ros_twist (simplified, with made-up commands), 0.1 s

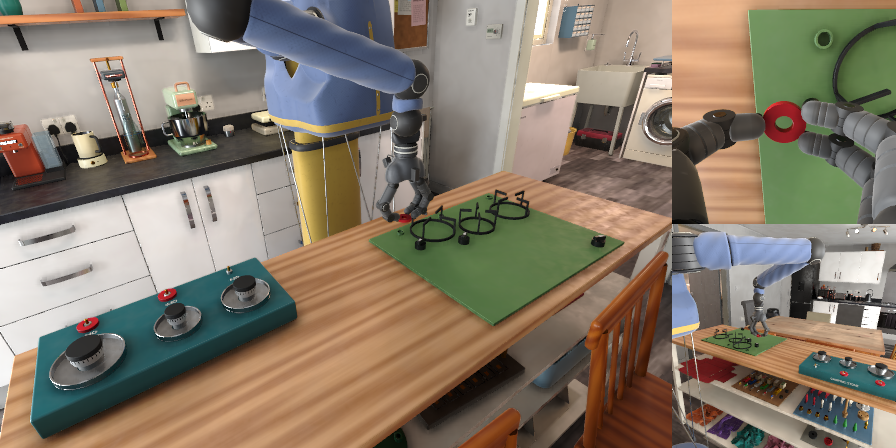R 604 -207 110, 1 -2 -100, 9 100 -2, 30, tips 0 -28 159, 15 24 160, -15 24 160. Base. Camera 1282 -838 584, -76 46 -47, 55 83 -7

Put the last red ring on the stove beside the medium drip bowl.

twist: {linear: {x: -0.073, y: -0.231, z: -0.005}, angular: {x: 0.00, y: 0.00, z: 0.00}}
gripper: {position: 0.015}
thumb: {thumb_x: 0.000, thumb_y: 0.000, thumb_z: 0.000}
index: {index_x: 0.000, index_y: 0.000, index_z: 0.000}
middle: {middle_x: 0.000, middle_y: 0.000, middle_z: 0.000}
cmd_vel: {linear: {x: 0.000, y: 0.000}, angular: {z: 0.00}}
